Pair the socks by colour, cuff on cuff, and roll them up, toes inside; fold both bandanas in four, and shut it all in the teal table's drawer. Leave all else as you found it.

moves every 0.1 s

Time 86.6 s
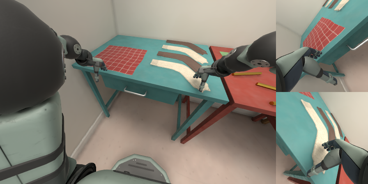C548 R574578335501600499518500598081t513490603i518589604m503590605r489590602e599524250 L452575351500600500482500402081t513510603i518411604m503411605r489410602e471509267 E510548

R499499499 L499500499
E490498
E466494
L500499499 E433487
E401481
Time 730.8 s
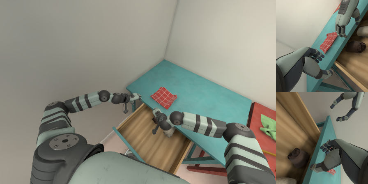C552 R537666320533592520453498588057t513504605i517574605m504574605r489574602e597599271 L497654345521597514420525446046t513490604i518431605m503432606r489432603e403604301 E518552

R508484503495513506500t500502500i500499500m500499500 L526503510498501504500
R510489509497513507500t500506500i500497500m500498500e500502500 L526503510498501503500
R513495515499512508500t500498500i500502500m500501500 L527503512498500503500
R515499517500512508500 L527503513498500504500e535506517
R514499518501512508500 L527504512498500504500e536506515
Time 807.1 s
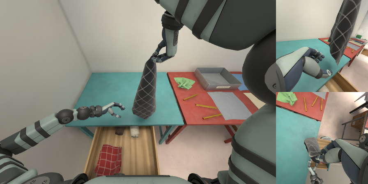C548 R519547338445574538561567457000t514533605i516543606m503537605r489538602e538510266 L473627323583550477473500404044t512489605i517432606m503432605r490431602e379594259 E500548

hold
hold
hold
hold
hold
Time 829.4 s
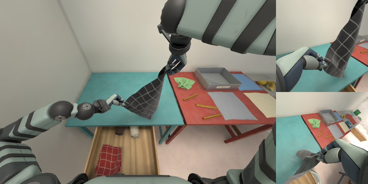C548 R536564340465593510590530532000t513533605i516543606m503537605r489538602e554508265 L480608326574567506500509400000t513464605i518457606m503460606r489462602e383588271 E500548

R503506496496513507500 L489486504504503508500e498483500
R503506497497512507500e501502504 L490485504504503508500e498482500
R502507496497512506500e500502503 L490485504504502508500e499485502
R502507495497512506500e502503505 L490486503504502508500
R501507496497512507500e506504507 L489486503504502508500
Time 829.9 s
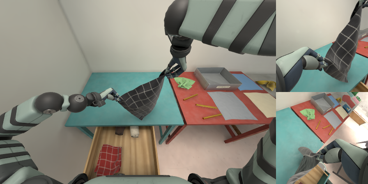C548 R536568339456588514590544506000t513533605i516543606m503537605r489538602e556509267 L473599328563577507492516402000t513464605i518457606m503460606r489462602e382580271 E500548

R502506496497512506500e506503507 L490486504504502508500
R502506496497512506500e505502505 L490485504504503509500
R502507496497513506500e506502504 L490485504504503509500
R502507496497513507500e510504505 L492485504505502508500
R502507495498512507500 L495484503506501508500e502488504
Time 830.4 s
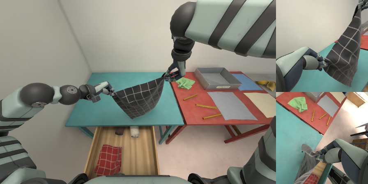C548 R536572337449584521582554482000t514533605i516543606m503537605r489538602e560511269 L467592331551585512485522404000t512464605i518457606m503460606r489462602e382575272 E500548

R502508495499512506500 L497484503507501508500e502485503
R502508495500512506500 L498483504507501507500
R502509495500512507500m501496498 L498483504507501507500
R502508495500512507500 L498483503507502508500e503487503
R501508495499512506500 L498483503508502508500e504486502
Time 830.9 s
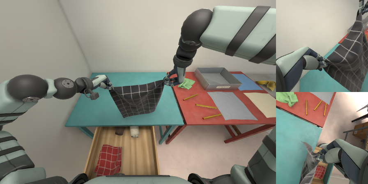C548 R536577336446577533569563464000t514533605i516543606m503537605r489538602e572514271 L464583334539589522479532408000t512464605i518457606m503460606r489462602e384567273 E500548

R501509495499512506500 L498483503508501508500e503487502
R501507496500509505500 L498487503506501506500e503489501
R501503497500505503500 L499493501e501497501
Le501500501
hold
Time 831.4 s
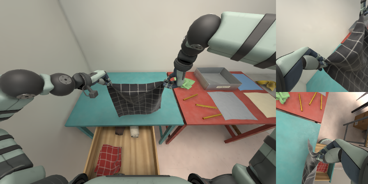C548 R536579335446574539560567457000t514533605i516543606m503537605r489538602e578517272 L463579335533590528475537410000t512464605i518457606m503460606r489462602e384563273 E500548

hold
hold
hold
hold
hold
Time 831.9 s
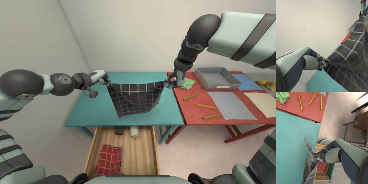C548 R536579335446574539561567457000t514533605i516543606m503537605r489538602e578517272 L463579335533590528475537410000t512464605i518457606m503460606r489462602e385563273 E500548

hold
L501500499
hold
hold
hold
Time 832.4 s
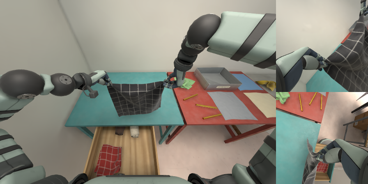C548 R536579335446574539561567457000t514533605i516543606m503537605r489538602e578517272 L464579335533590528475537410000t512464605i518457606m503460606r489462602e385563273 E500548

L501499498
hold
hold
L501499499
hold
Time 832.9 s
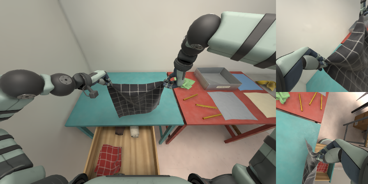C548 R536579335446574539561567457000t514533605i516543606m503537605r489538602e578517272 L464579335533590528475537410000t512464605i518457606m503460606r489462602e385563273 E500548

hold
hold
hold
hold
hold
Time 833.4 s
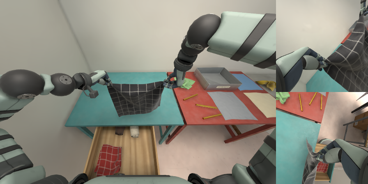C548 R536579335446574539561567457000t514533605i516543606m503537605r489538602e578517272 L464579335533590528475537410000t512464605i518457606m503460606r489462602e385563273 E500548

hold
hold
hold
hold
hold
hold
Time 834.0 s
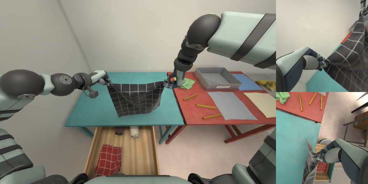C548 R536579335446574539561567457000t514533605i516543606m503537605r489538602e578517272 L464579335533590528475537410000t512464605i518457606m503460606r489462602e385563273 E500548

hold
hold
hold
R501502490 L500502491497501500500
R502505482 L499505484494503500500
R502506479 L498505481492504501500
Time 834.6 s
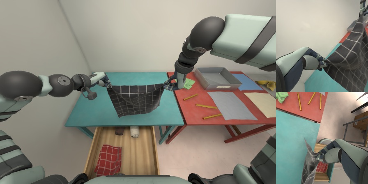C548 R536580331446574539561567457000t514533605i516543606m503537605r489538602e581517270 L463580332534591523473533409000t512464605i518457606m503460606r489462602e384563272 E500548

R502506479 L499505481492504501500e496494491
R502507480 L499506482492504500500e496496491
R501507481 L498506482492503500500
R501507481500499500500 L498506482491503500500
R501506480 L498506482491504500500
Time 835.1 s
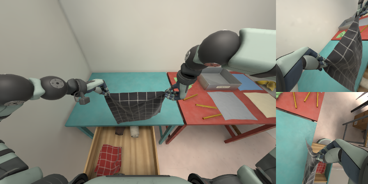C548 R536584321445574539561567457000t514533605i516543606m503537605r489538602e589519267 L462584322535594506467518407000t512464605i518457606m503460606r489462602e382562268 E500548

R502506480 L499506482492504500500
R502507480 L499506483493504500500
R501510483 L500509485494504501500
R501512488 L501512488495504501500
R501514490 L501514490495503501500
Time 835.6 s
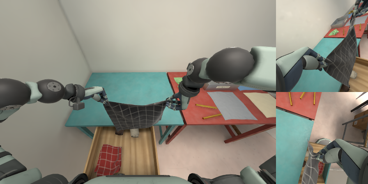C548 R537589312445574539561567458000t514533605i516543606m503537605r489538602e594522264 L462589314534594492460507409000t512464605i518457606m503460606r489462602e380563265 E500548

R500514490 L500514490495503501500
R500514489 L500514489496504501500m501507496
R501513488 L500513489496504500500
R501513489 L501513489496503500500
R500514490 L501514490496503501500
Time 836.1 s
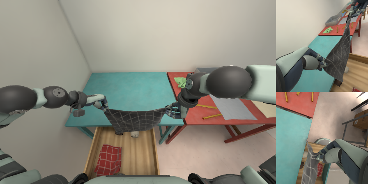C548 R537596307445574539561567458000t514533605i516543606m503537605r489538602e597525265 L462596309533593483455499411000t512463605i518457606m503460606r489462602e379565263 E500548

R501517494 L501516494499502500500
R501520498 L501519497
R500521499 L500521498502500499500
R500519499 L500519499502500499500
R501512498 L500511498
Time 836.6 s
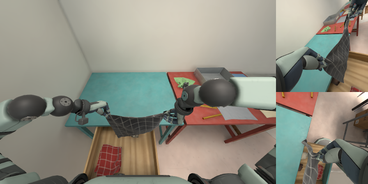C548 R537608305445574538561567457000t514533605i516543606m503537605r489538602e598528269 L462607307533593482453500412000t512463605i518457606m503460606r489462602e377570260 E500548

R501504498
hold
hold
hold
hold
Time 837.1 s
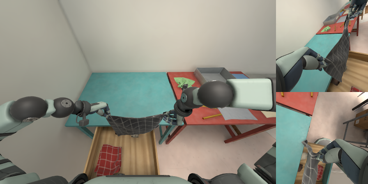C548 R537609305445574538561567458000t514533605i516543606m503537605r489538602e598528270 L462608307533593482453500412000t512463605i518457606m503460606r489462602e377570260 E500548

hold
R500499500 L501500499
hold
hold
hold
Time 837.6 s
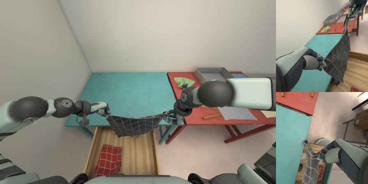C548 R537609305445574538561567458000t514533605i516543606m503537605r489538602e597528270 L462608307533593482453500412000t512463605i518457606m503460606r489462602e377570260 E500548

hold
hold
hold
hold
hold
R500502511 L500501511503499500500
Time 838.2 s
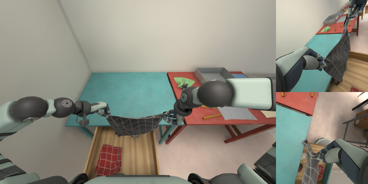C548 R537609305445574538561567458000t514533605i516543606m503537605r489538602e597528270 L462608307533593482453500412000t512463605i518457606m503460606r489462602e377570260 E500548

R501504523500501500500 L500503523505498500500
R501505528 L500505527505497501500e505505514
R501505529 L500505527506497501500e505507513
R501505527 L500504526506498501500
R501504525 L500503525506497501500
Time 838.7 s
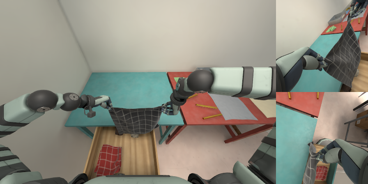C548 R537611320445574538561567457000t514533605i516543606m503537605r489538602e592529276 L461611321532594493457508410000t512463605i518457606m503460606r489462602e379572265 E500548

R501503526 L500503525506497501500
R501504527 L501503526506497500500
R501505527e488507516 L500504527506497500500
R501505526e488508516 L500505526506497501500
R501506525 L501506524505498501500
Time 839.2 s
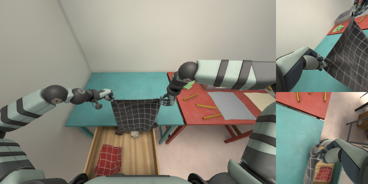C548 R537614334445575538561567457000t514533605i516543606m503537605r489538602e586532284 L461613336531595504462516409000t512464605i518457606m503460606r489462602e382574271 E500548

R501507524 L501507523504499501500
R501508523 L501508522505500501500
R501508523 L501508523505500500500
R500508523 L501508523504499500500e508511511
R500508524 L501508523504499501500
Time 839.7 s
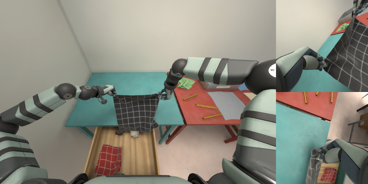C548 R537619349445575538561567457000t514533605i516543606m503537605r489538602e579536291 L461618351529595513463524410000t512464605i518457606m503460606r489462602e386577277 E500548

R501508524 L502508523505499501500
R501508523 L501507523505499500500
R501509522 L501508522504500500500
R500508522 L502508522505500501500
R500510521 L502510521505499501500
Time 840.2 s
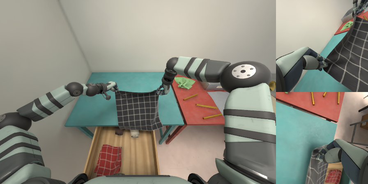C548 R537623363446575538561567457000t514533605i516543606m503537605r489538602e570542298 L461623364528594521463531412000t512464605i518457606m503460606r489462602e390581282 E500548

R501511520 L501511519505499501500
R501512519 L501511518505499501500
R500512518501500500500 L502512517505499501500
R501512518 L501512517505499500500
R501512518 L501511518505499500500
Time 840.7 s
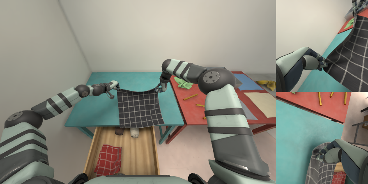C548 R538630374446575539561567457000t514533605i516543606m503537605r489538602e560551303 L461630375526592530465538414000t512464605i518457606m503460606r489462602e394585286 E500548

R501512518 L502512518505499501500e512514508
R501511516 L502511517505499501500
R500506509 L501506509
L501501502
hold
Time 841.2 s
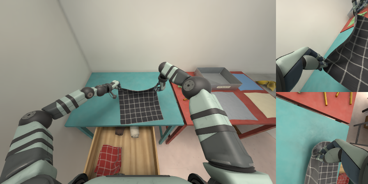C548 R538635381446575539561567457000t514533605i516543606m503537605r489538602e552561306 L461635382525590535465542416000t512464605i518457606m503460606r489462602e398590288 E500548

hold
hold
L500499499
hold
hold
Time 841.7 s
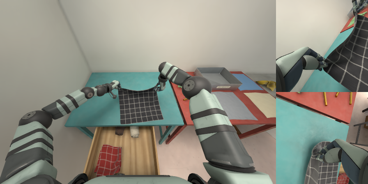C548 R538635381446575539561567457000t514533605i516543606m503537605r489538602e552561306 L461635382525590535465542416000t512464605i518457606m503460606r489462602e398590288 E500548

hold
R502499496 L501498499
L501498499
hold
hold
hold
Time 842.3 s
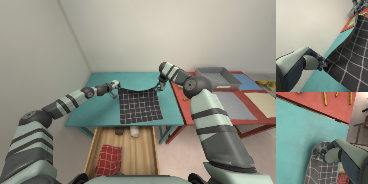C548 R538635381446574539561567457000t514533605i516543606m503537605r489538602e553560306 L461635382525590535465542416000t512464605i518457606m503460606r489462602e398590289 E500548

R504502491 L503501487502498500500
R507504485500499500500 L506503476504497500500
R509503483 L507504471504497499500
R509504483500499500500 L507505471504497499500
R508504485500498501500 L507505472504497499500
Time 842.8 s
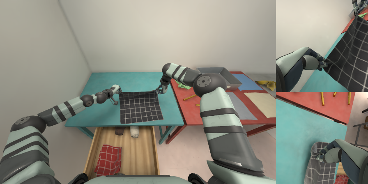C548 R541637375445574538562567458000t514533605i516543606m503537605r489538602e562556305 L464637372523588542469548418000t512464605i518457606m503460606r489462602e393592283 E500548

R508506485 L506506473503497499500
R506510483500499500500 L505510476503498500500e496513490
R504514480500499500500 L504514478504498500500
R503516479500498500500 L503516478504498499500
R503516479 L502516479504498499500
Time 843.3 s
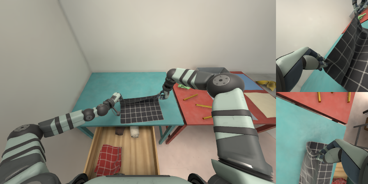C548 R543643365444574536562567460000t514533605i516543606m503537605r489538602e572555303 L466643359522585549474553420000t512464605i518457606m503460606r489462602e390598277 E500548

R503516479 L503517479503498500500
R503516480500499500500 L503517480503498500500
R503517480 L503516480504498499500
R503517480500499500500 L502516479504498499500
R502515482500498500500 L502515481504498500500
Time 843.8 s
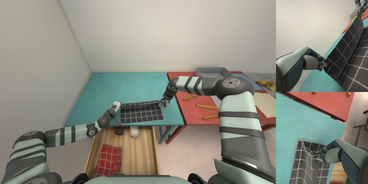C548 R544653355443574536563567461000t514533605i516543606m503537605r489538602e579557301 L467653349520581555477559422000t512464605i518458606m503461606r489462602e391606273 E500548

R502513483 L502514484504498500500
R502513485 L501513485503497500500
R502513485500499500500 L502512485503497500500
R502513485 L502512485504498499500
R502513485500499500500 L502513485504498499500e509519491
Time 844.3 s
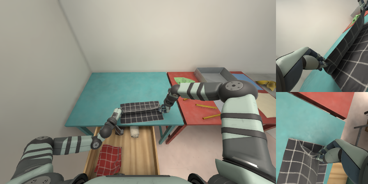C548 R545660347442574534564567462000t514533605i516543606m503537605r489538602e583560300 L468660341518577561480564426000t513464605i518458606m503461606r489462602e395615270 E500548

R502513485 L502514485504498500500
R502511486500499500500 L502512486504498500500
R501507492 L501507491
R500502497500499500500
hold
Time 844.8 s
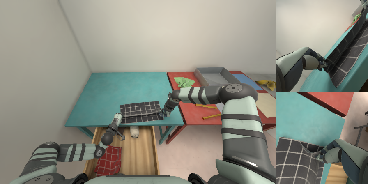C548 R545665342442574533564567463000t514533605i516543606m503537605r489538602e585562300 L468665336516574565482567428000t513464605i518458606m503461606r489462602e398622267 E500548

R500499499
hold
hold
hold
hold
R500499500
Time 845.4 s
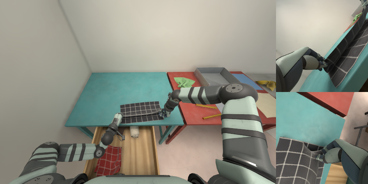C548 R546665342442574533565567463000t514533605i516543606m503537605r489538602e585562300 L468665336516574565482567428000t513464605i518458606m503461606r489462602e398622267 E500548

R500499501 L500500500
hold
hold
hold
hold
R500503494 L500503495
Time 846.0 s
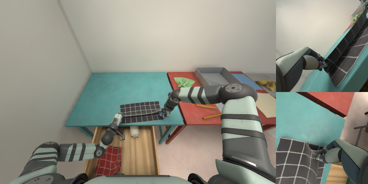C548 R545665342442574533565567464000t514533605i516543606m503537605r489538602e585562300 L468665336516574565482567428000t513464605i518458606m503461606r489462602e398622267 E500548

R501506490 L500506491
R502508488 L501507489
R501508488 L501507489
R501507488 L502508489
R501506489 L501507490
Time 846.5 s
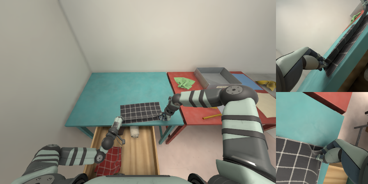C548 R546669336442574533564567463000t514533605i516543606m503537605r489538602e587564299 L469670331516574565482567428000t513464605i518458606m503461606r489462602e400625265 E500548

R501504493 L501504494499500500500
hold
L500499499
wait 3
Lr500499500
R500498499500500499500t500514495i501491497m501501499r500504501 Lt501487495i499508497m500501498r500496500
